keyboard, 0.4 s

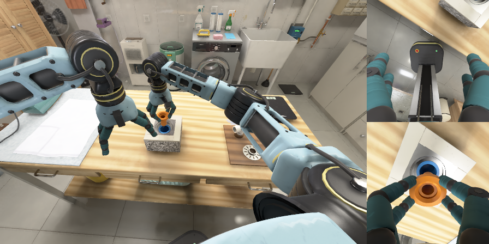R -90 424 446, 0 100 0, -89 0 -45, 29, tips 19 -23 130, 19 23 130, -19 29 131, -19 -29 131. L -152 315 243, 0 100 0, 89 0 46, 112, tips 19 66 131, 19 -66 131, -19 -66 131, -19 66 131. Base. Camera 591, 0 72 69, 100 0 0

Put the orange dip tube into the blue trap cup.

R> f32 s1 i1 j1 x15
